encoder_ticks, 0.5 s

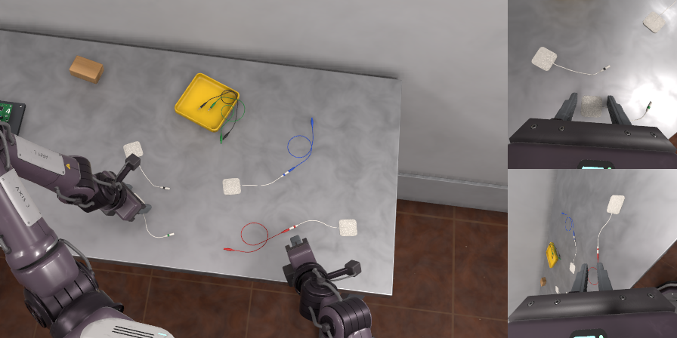R joints 58 33 -70 108 -47 -28 -26, 508 70 90, 41 60 -69, -12 -71 -69, 16. L joints -10 126 -46 134 -4 -16 -63, 333 406 15, 41 1 -91, 3 -100 0, 56. Torso joints 672. Camera 63 -177 1634, 29 26 -92, 74 -67 4
2710,2424,1251,3273,1511,1726,1754,16,1940,3482,1524,3575,2003,1869,1330,56,672

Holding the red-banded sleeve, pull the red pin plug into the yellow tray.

2711,2424,1252,3272,1510,1727,1755,16,1938,3478,1529,3572,1999,1868,1331,35,672
